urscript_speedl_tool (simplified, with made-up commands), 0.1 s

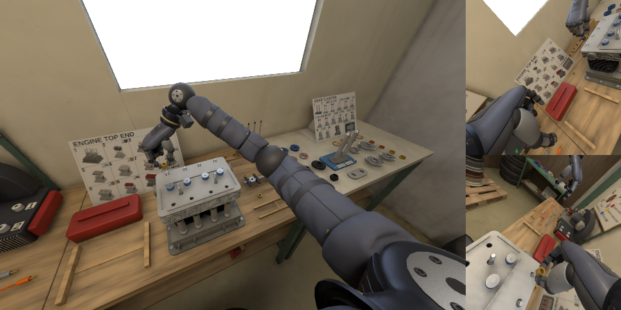R -224 340 377, 1 100 0, -89 1 -45, 4, tips 15 33 124, 16 60 125, 7 45 63, -10 43 56, -22 42 51. L -506 274 154, 0 100 -1, -3 -1 -100, 43, tips 15 -7 125, 15 -87 126, 6 -43 74, -10 -40 66, -22 -39 60. Base. Head -23 39. Camera 624, 0 63 78, 100 0 0

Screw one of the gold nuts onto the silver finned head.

right: speedl(in_tool([0.000, 0.000, 0.000, 0.00, 0.00, 0.00]), a=5)
right: rq_move(255)
right: set_thumb([0.000, 0.000, 0.000])
right: set_index([0.000, 0.000, 0.000])
right: set_middle([0.000, 0.000, 0.000])
right: set_ring([0.000, 0.000, 0.000])
right: set_little([0.000, 0.000, 0.000])
left: speedl(in_tool([0.000, 0.000, 0.000, 0.00, 0.00, 0.00]), a=5)
left: rq_move(142)
left: set_thumb([0.000, 0.000, 0.000])
left: set_index([0.000, 0.000, 0.000])
left: set_middle([0.000, 0.000, 0.000])
left: set_ring([0.000, 0.000, 0.000])
left: set_little([0.000, 0.000, 0.000])
set_base([0.000, 0.000, 0.00])
set_head([0.00, 0.00])
